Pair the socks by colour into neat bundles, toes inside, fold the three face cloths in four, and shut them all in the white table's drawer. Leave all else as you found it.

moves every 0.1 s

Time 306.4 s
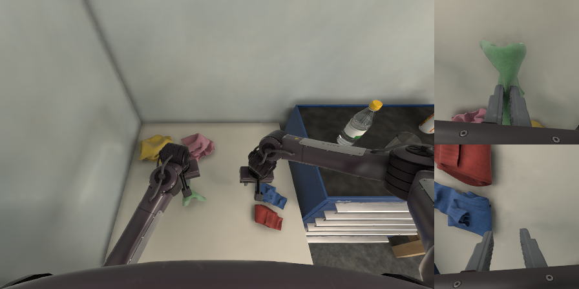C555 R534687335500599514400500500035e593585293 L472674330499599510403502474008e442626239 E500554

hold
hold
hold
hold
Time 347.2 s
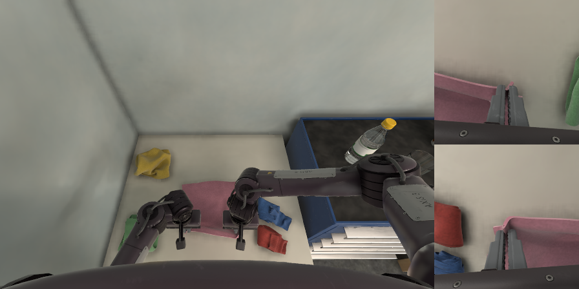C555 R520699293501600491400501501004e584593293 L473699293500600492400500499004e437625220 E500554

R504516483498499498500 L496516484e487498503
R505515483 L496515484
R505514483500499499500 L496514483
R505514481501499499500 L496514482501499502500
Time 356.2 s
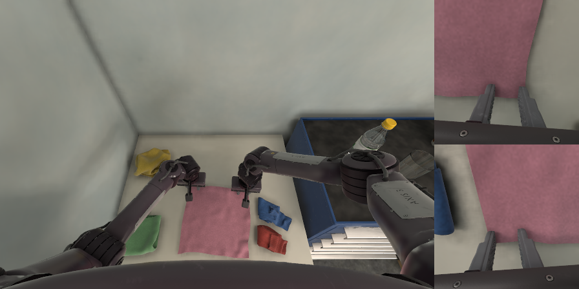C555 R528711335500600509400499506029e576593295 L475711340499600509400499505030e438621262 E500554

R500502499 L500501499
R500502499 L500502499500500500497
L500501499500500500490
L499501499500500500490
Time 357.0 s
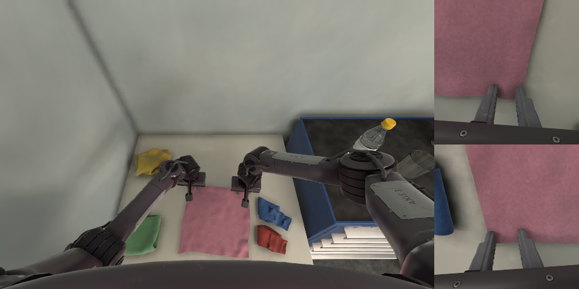C555 R528711335500600509400500506029e576594296 L475711341500600509400499505025e438621263 E500554

R496501499 L503501499
R496501499500500500490 L503502499500500500490
R497502499500500500494 L503501499
R497502499500500500491 L503502498500500500493
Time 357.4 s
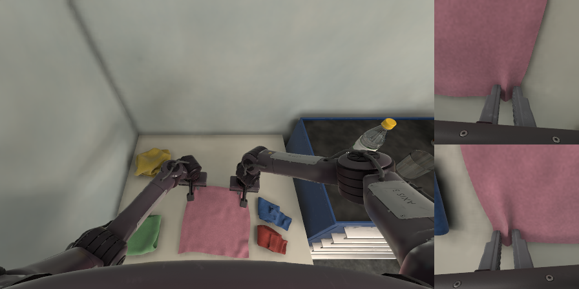C555 R527711335500600509400499506013e575594296 L476711341500600509400499505015e439621263 E500554

R498502498500500500496 L503502498
R499503498500500500497 L501502498500500501497
L502502498
L501502498500500500500
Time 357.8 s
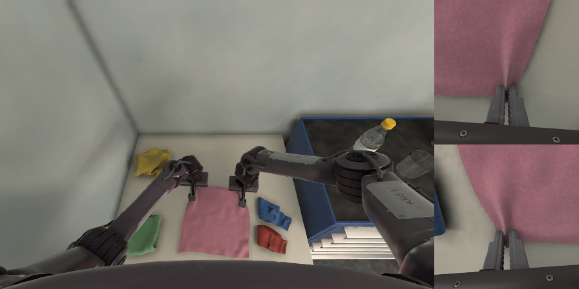C555 R526711335500600509400499506007e574594296 L478711341499600509400499505004e439621263 E500554

hold
hold
R500502498 L500502499500500500490
hold
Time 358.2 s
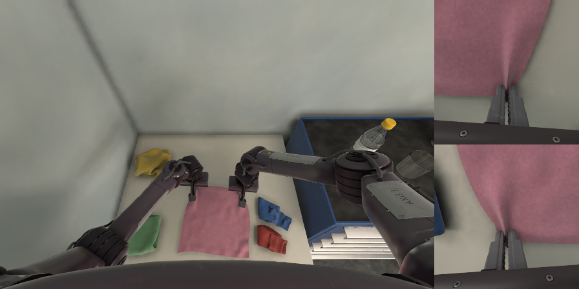C555 R526711335500600509400499506004e574594296 L478711341500600509400499505004e439621263 E500554

hold
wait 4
R499489500502500500500 L498488498502499500500
R497476501505500500500 L497475498505499500500
R496468502506499499500 L496469498506499499500
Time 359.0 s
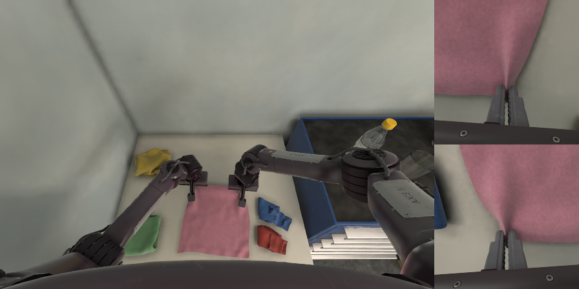C555 R525706335500599512400499506004e578592295 L477705340499599512400499504004e437622258 E500554

R495468499505499499500 L496468495505499499500
R495469497505499499500e511486504 L495469493505499500500
R495471495505499500500e510486504 L495471491505499500500
R495472493505498500500 L494471489505499500500
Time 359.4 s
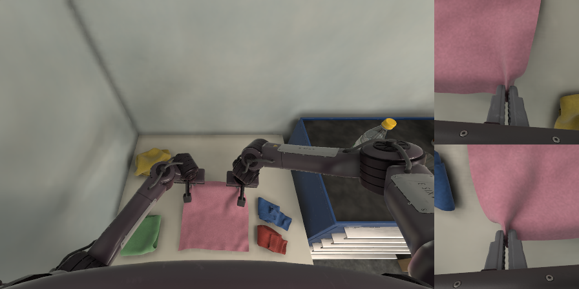C555 R523692335500598520400499504004e584586297 L475692337500598520400500503004e432624250 E500554

R495472492505498499500 L494471489505499500500
R495470494505499499500 L495471491505499500500
R496470497505499500500 L496470494505499500500
R496470499504499500500 L496470497505500500500
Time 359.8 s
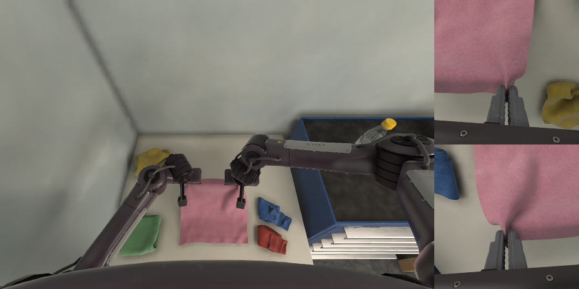C555 R521679333500596528400499502004e588582297 L473679334500596528400500501004e429624242 E500554

R496469500504499500500e501487505 L496469499504500500500
R496468501504499499500 L496469500504499500500
R497469502504500499500 L497469500504499500500
R498469502504500500500 L498468500504499500500
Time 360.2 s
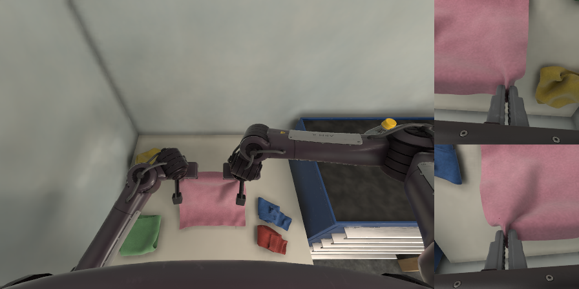C555 R519665333500594534400500501004e589577299 L471665334500594534400500501004e430625238 E500554

R499469502504499500500 L499469500504499500500
R500470503504499499500 L499470502504500500500
R500470506503500499500 L500470505504500500500
R499471510503500500500e499485505 L500471509503500500500
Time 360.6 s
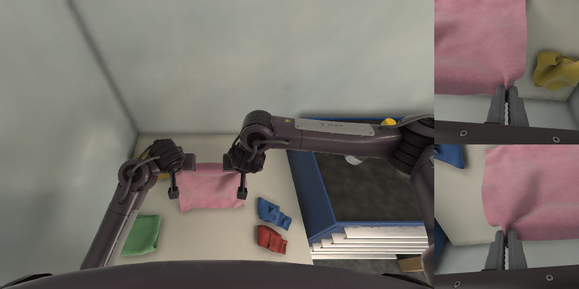C555 R519652336500592539400500500004e590572300 L471652335500592539400500500004e435626237 E500554

R499471513503500500500e499482506 L499471513503500500500
R500471515503500500500e498476507 L500471516503499500500
R500473514503500500500e498476506 L500474516503499500500
R500483509 L500484509
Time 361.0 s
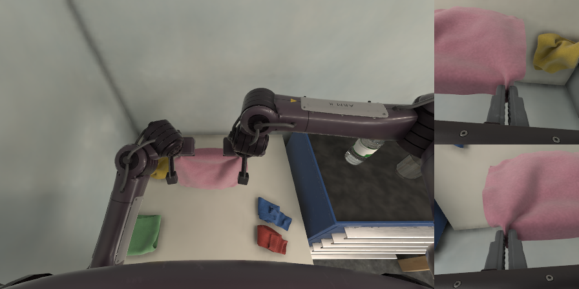C555 R519640342500590543400500500004e590562303 L471640342500590543400500500004e443626243 E500554

L500494502
hold
hold
hold
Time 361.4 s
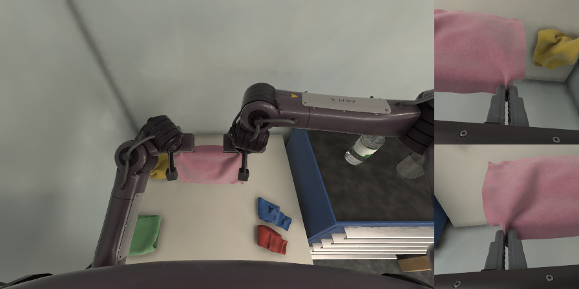C555 R519638343500590544400500500004e590562303 L471638343500590544400500500004e443626244 E500554

hold
hold
hold
hold
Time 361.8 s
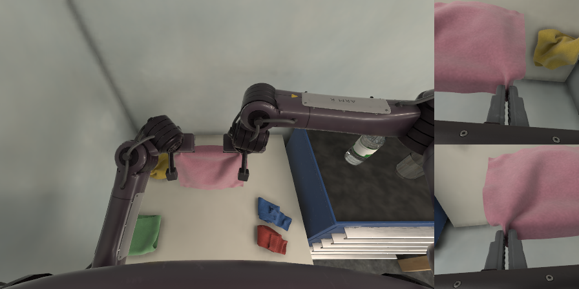C555 R519639343500590544400500500004e590562303 L471638343500590543400500500004e443626244 E500554

hold
hold
hold
hold
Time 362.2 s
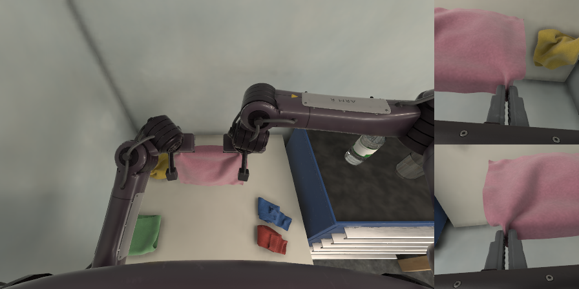C555 R519639343500590544400500500004e590562303 L471638343500590544400500500004e443626244 E500554

hold
hold
hold
hold
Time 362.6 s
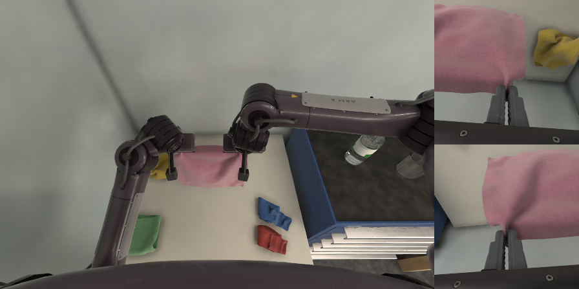C555 R519639343500590544400500500004e590562303 L471638343500590544400500500004e443626244 E500554

hold
hold
hold
hold
